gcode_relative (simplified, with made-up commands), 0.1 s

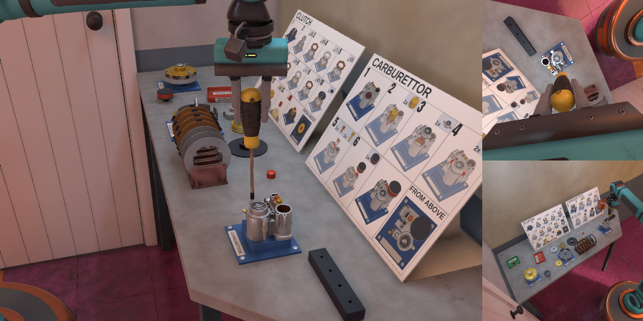R 692 -142 262, 1 0 -100, -97 26 -1, 33. Camera 527 -830 581, 18 85 -50, 98 -21 0

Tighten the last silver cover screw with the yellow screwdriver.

G91 G1 X-0.5 Y-0.2 Z-0.2 A-0.2 B0.0 C11.5 S23.5
